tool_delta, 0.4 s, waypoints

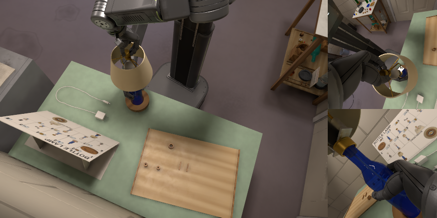R -109 996 503, 68 3 -73, -73 0 -68, 47, tips 13 7 104, 18 66 105, 4 66 105, -10 68 102, -23 71 91. L -117 701 515, -26 95 -18, -78 -31 -54, 16, tips 14 -25 104, 20 -52 104, 4 -55 106, -8 -35 49, -18 -33 44. Base. Camera 1126, 2 92 39, 100 -2 0

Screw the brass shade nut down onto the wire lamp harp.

R500500500500500500485t499517499i499492499m500496499r500497500l500497500 L501500499500494518486t498490497i499504499m501508497r500499499l500499499 B500500500
